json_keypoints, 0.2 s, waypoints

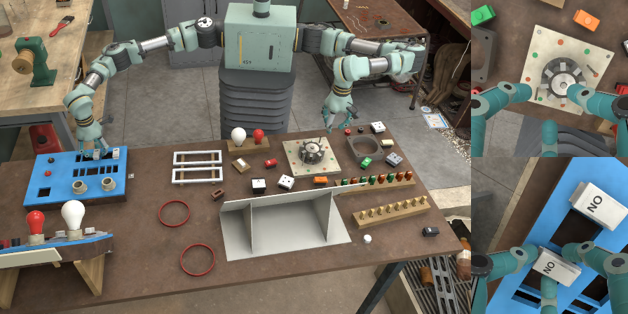R 489 -585 866, 1 0 -100, 96 27 1, 30, tips 0 -22 146, 20 12 146, -21 11 146. L 390 291 1002, 0 0 -100, 89 -45 0, 42, tips 0 29 147, 25 -14 146, -25 -14 147. Base. Camera 1418 45 1903, -68 -7 -73, -11 99 1
{"right": {"points": [488.0, -585.3, 986.4, 465.0, -591.6, 866.1, 513.1, -578.1, 866.6], "thumb": [0.0, -22.2, 146.0], "index": [20.1, 11.7, 146.5], "middle": [-20.7, 11.3, 146.0]}, "left": {"points": [389.6, 290.5, 1121.7, 417.6, 276.8, 1001.7, 362.2, 304.5, 1001.6], "thumb": [0.0, 28.7, 146.9], "index": [25.3, -14.3, 146.5], "middle": [-25.3, -14.3, 146.6]}, "base": [0.0, 0.0, 0.000]}

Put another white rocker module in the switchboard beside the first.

{"right": {"points": [487.7, -585.2, 986.0, 463.5, -591.9, 865.7, 514.3, -577.6, 866.2], "thumb": [0.0, -24.0, 146.1], "index": [20.7, 12.2, 146.5], "middle": [-22.0, 12.4, 146.0]}, "left": {"points": [389.5, 290.5, 1121.7, 417.6, 276.8, 1001.8, 362.0, 304.6, 1001.7], "thumb": [0.0, 28.8, 146.9], "index": [25.6, -14.4, 146.7], "middle": [-25.6, -14.4, 146.7]}}
